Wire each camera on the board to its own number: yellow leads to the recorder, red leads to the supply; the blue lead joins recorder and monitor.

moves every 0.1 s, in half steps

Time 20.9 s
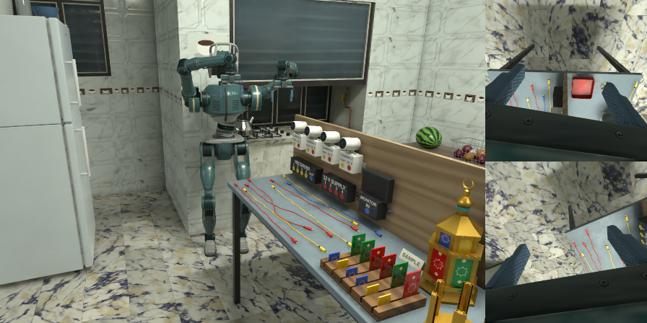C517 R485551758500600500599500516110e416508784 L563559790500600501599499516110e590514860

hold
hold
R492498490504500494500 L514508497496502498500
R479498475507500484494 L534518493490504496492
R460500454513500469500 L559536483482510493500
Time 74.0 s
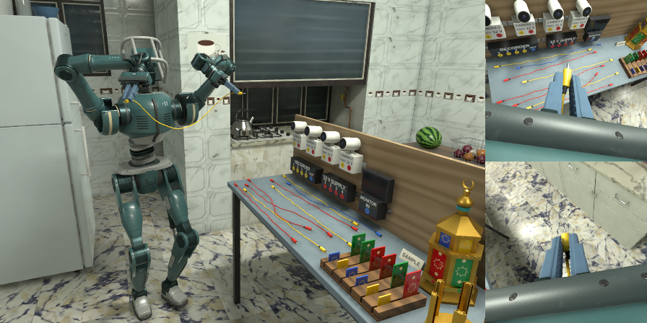C517 R399533564490561422401500513011e330504602 L499533643578561492490500400011e480505718

B547463580
B547463580
B546463580
B546462581
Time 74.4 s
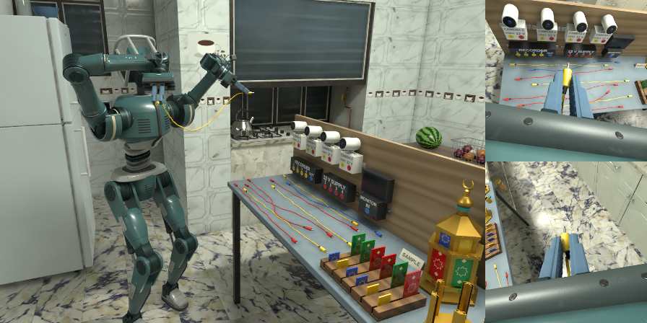C517 R431533548509561422401500489011e355504568 L509533649578561511514500401011e473505717

B547462581
B546463580
B546464578
B545464578
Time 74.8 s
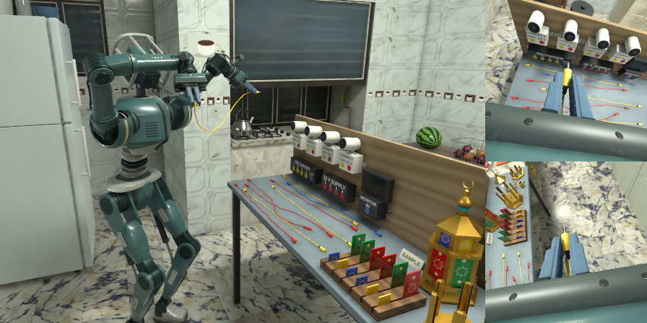C517 R466533541528561426406500465011e387504542 L517533657573561530538500407011e466505714

B544464577
B544464576
B542465573
B541467572
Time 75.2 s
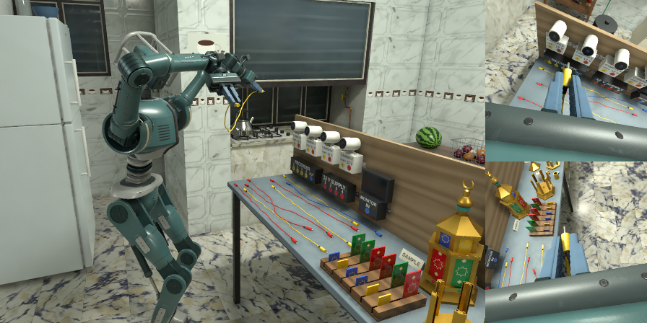C517 R500533541544561434417500445011e423504524 L523533666564561545558500418011e460505710

B540468569
B538469566
B537469565
B535471562
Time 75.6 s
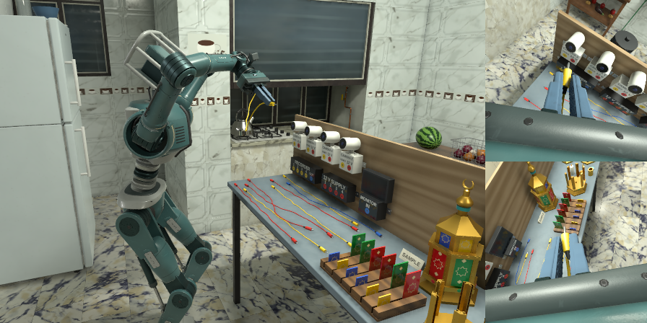C517 R529533548556561444430500429011e457504516 L527533675554562558573500432011e456505706

B534472559
B532473555
B530474553
B528476550
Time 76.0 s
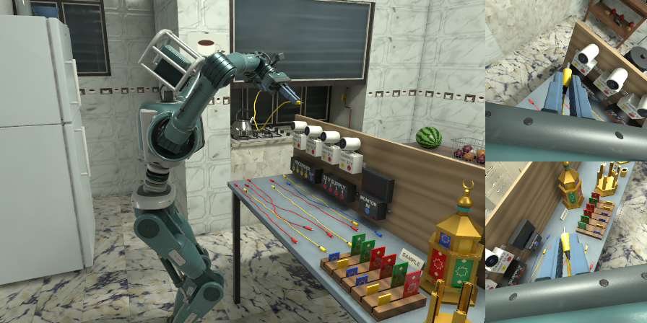C517 R552533559565561455443500418011e487504515 L528533684543562566584500445011e453505701

B526478547
B524480543
B522481539
B519483534
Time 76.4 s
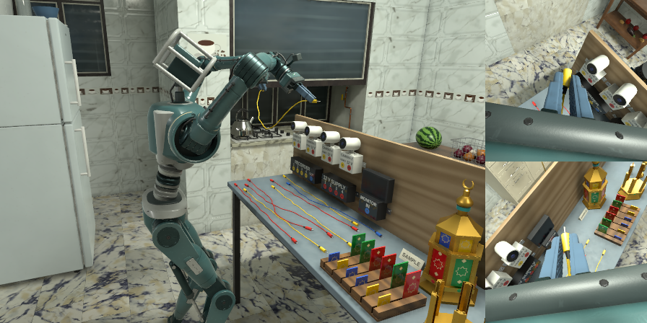C517 R568533570570561464454500411011e509504517 L528533690534562571590500457011e451505698

B517485530
B515487527
B513488523
B510491519
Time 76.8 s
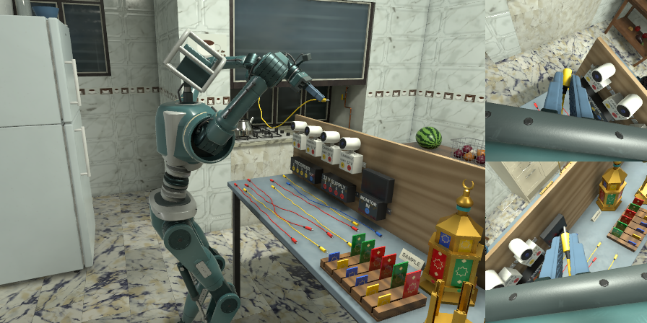C517 R578533577573561470462500408011e523504520 L528533694528562574593500464011e451505695

B508493515
B505495510
B503497506
hold
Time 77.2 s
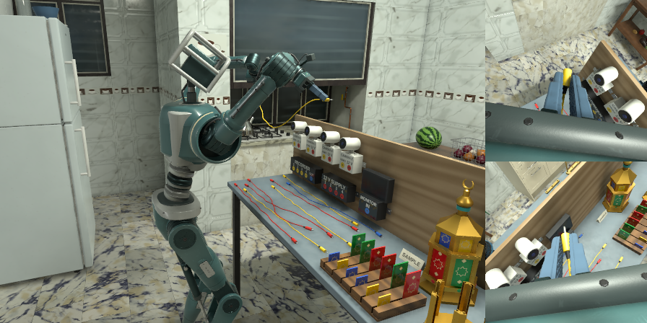C517 R582533581574561472465500406011e529504522 L528533696526562575595500468011e450505694

hold
hold
hold
hold
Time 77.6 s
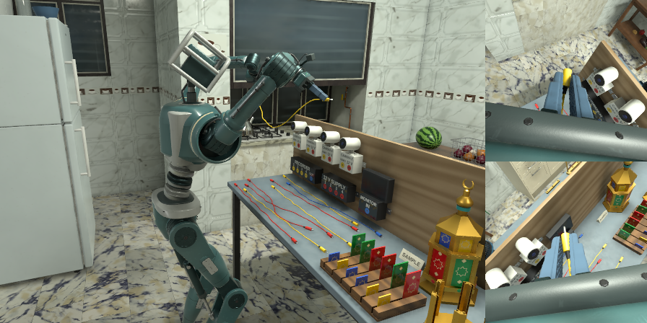C517 R581533581574561472465500406011e529504522 L527533696526562575595500468011e450505694

R500512508500498500500 L504518499500504500500
R500526518502494500500 L509540496500510498500
R499548534502486498500 L520572494498516498500
R499566549504480499500 L529598490497522495500
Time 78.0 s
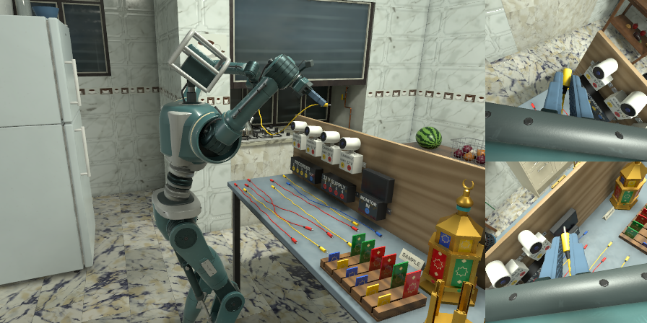C517 R581540586576561478471502404011e531506523 L530544695533561572591498460011e451508698

R501578562504478499500 L537614490497526495500e514538530
R501586570506478499500 L539622488497528495500e521540527
R500586574506476499500 L542622487497528495500e527544526
R502586576506476499500 L546622486497530495500e534548524
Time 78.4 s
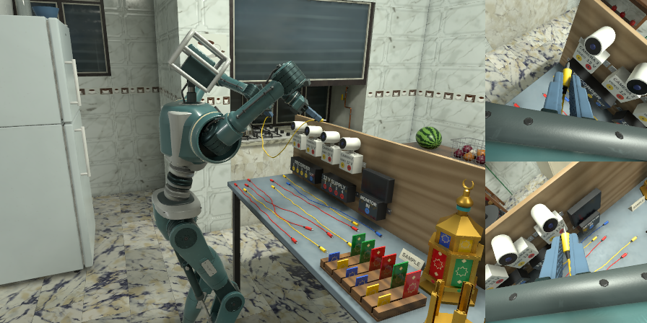C517 R581558601579561494488506401011e537510529 L539570692549561562581494442011e456517704

R501584578506476499500 L549620484497528497500
R501580578506478501500 L549618484497528497500
R503580580504478501500e524532557 L551620484497528497500e542576522
R502578582504478499500e520532558 L552616485497526495500e541584519
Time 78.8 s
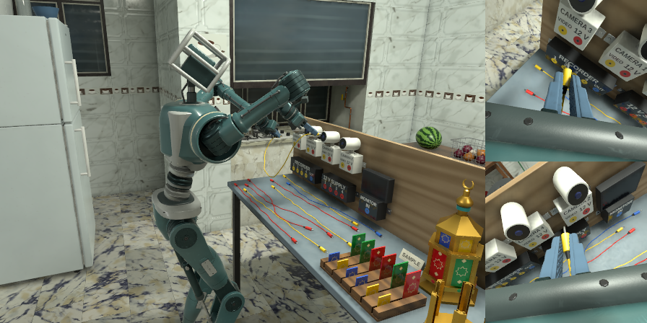C517 R582576618579561509504509401011e543517540 L550596688561561550568491427011e465530708

R502576582506478499500e521540556 L552616487497526495500e537588516
R503576580506478501500e521546554 L552616485497526497500e532594513
R503576579506478501500e519548551 L551614484495526497500e529586506
R502576574506478501500 L548612486495528495500
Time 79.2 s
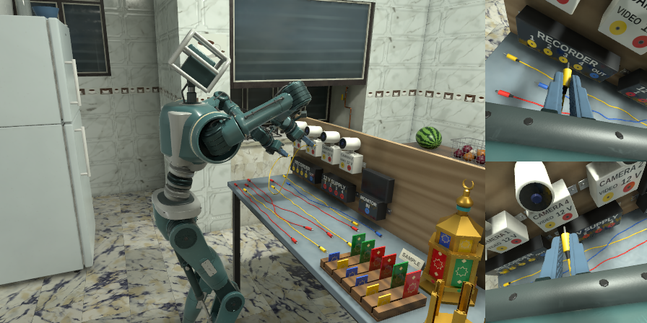C517 R582593635575561524520513403011e548527553 L560621685571561535553487416011e472549710

R506574567506476501500 L543608489497528497500
R509568559506478501500 L541602491497526497500
R520550547504484501500 L546582498497520497500
R530530533502490500500 L546558506498516498500
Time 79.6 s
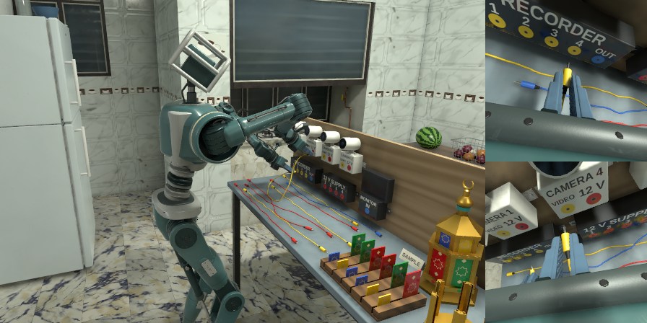C517 R585606647571561536533516407011e551537560 L569641683577560520537483409011e477563708

R527512518 L537528508
R519502508 L525508508
L511498505500500500500
L503498503
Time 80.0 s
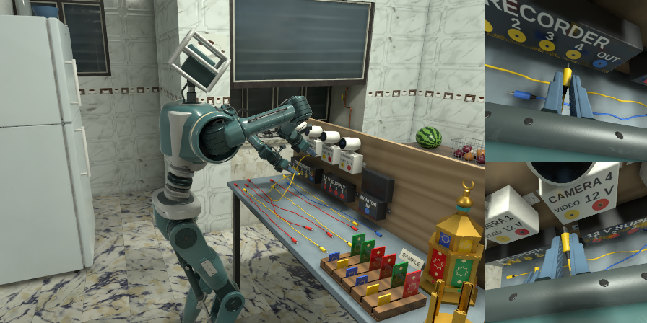C517 R588607649570561537535517408011e551540561 L574644685578560518535483408011e480566706

R500500500
hold
L502500500
R507504497500498500500 L507502497
R515510495 L513508497500498500500
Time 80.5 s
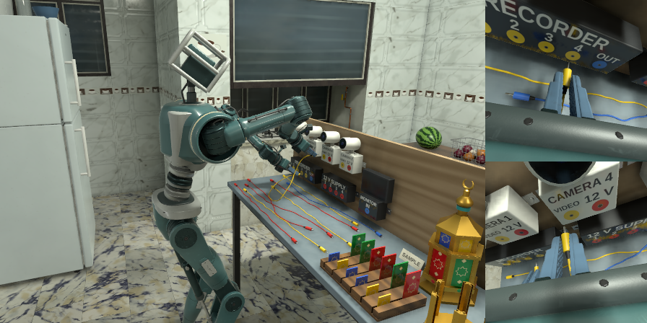C517 R589608649570561538535517408011e551540561 L575644684578560518535483408011e480566706

R522512493 L519510496
R524512493 L521510496
R521508496 L516506500
R516504500 L514502503
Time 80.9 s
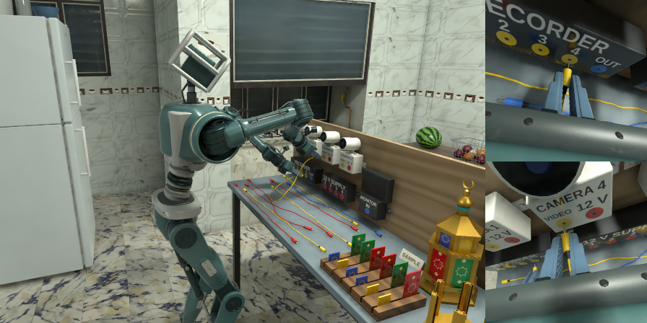C517 R594610648570561538535517408011e552542560 L579646684577560519536483408011e483568703

R514502503 L514500503
R515500505 L515500505
R515500507 L515500507
R517498506e497498503 L517498508
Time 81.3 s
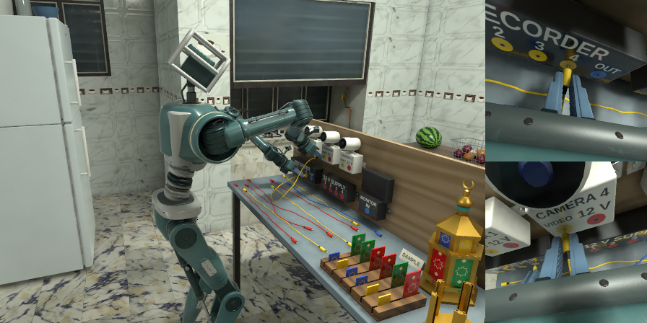C517 R596610649569561538535517408011e552543561 L581646685577561519535483408011e485568702

R521498505502500498500e497496503 L518496510501498496500
R524498503503500497500e500502502 L518494512
R528496504 L521492515
R529496506 L523494515
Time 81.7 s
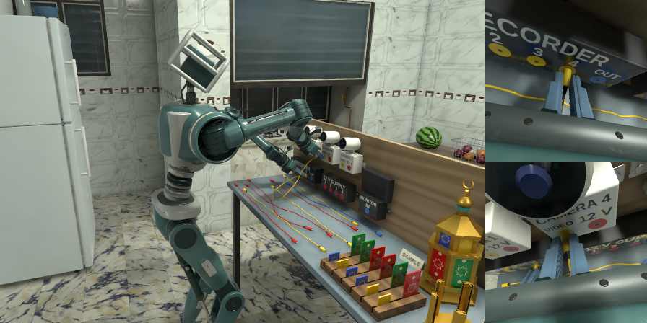C517 R598610649569561539536517408011e552543561 L583646686577561518535483408011e486568701

R527498506 L519496514
R523500505 L519496514503498495500
R526498504 L519494514
R524494503 L520492513
